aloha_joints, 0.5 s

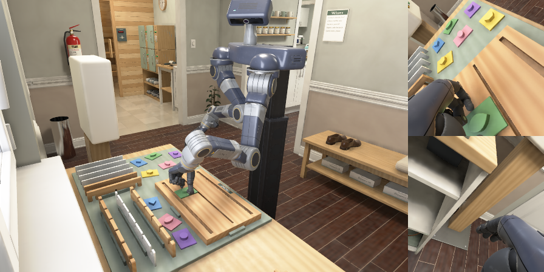R joints 84 -50 -3 122 37 -70 -94, 211 -240 786, 0 0 -100, 100 0 0, 96, tips 15 -12 123, 21 106 124, 4 106 125, -13 107 122, -28 104 102. L joints 42 33 -13 82 41 -114 -94, 447 348 901, 7 13 -99, -21 97 11, 23, tips 17 -20 107, 17 -74 108, 6 -43 73, -9 -39 64, -21 -38 58. Torso joints 623. Base. Camera 656 1145 1448, -31 -87 -37, -94 33 1
[0.733, 0.567, -0.226, 1.439, 0.723, -1.987, -1.637, 0.24, 0.017, -0.020, 0.107, 0.017, -0.074, 0.108, 0.006, -0.043, 0.073, -0.009, -0.039, 0.064, -0.021, -0.038, 0.058, 1.467, -0.880, -0.054, 2.132, 0.638, -1.226, -1.645, 1.00, 0.015, -0.012, 0.123, 0.021, 0.106, 0.124, 0.004, 0.106, 0.125, -0.013, 0.107, 0.122, -0.028, 0.104, 0.102, 0.623, 0.000, 0.000, 0.000]

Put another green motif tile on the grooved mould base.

[0.754, 0.577, -0.258, 1.451, 0.748, -1.991, -1.613, 0.24, 0.017, -0.020, 0.107, 0.017, -0.073, 0.107, 0.006, -0.043, 0.074, -0.010, -0.040, 0.065, -0.021, -0.039, 0.059, 1.467, -0.879, -0.054, 2.130, 0.638, -1.226, -1.646, 1.00, 0.015, -0.012, 0.123, 0.021, 0.106, 0.124, 0.004, 0.106, 0.125, -0.013, 0.107, 0.122, -0.028, 0.104, 0.102, 0.624, 0.000, 0.000, 0.000]
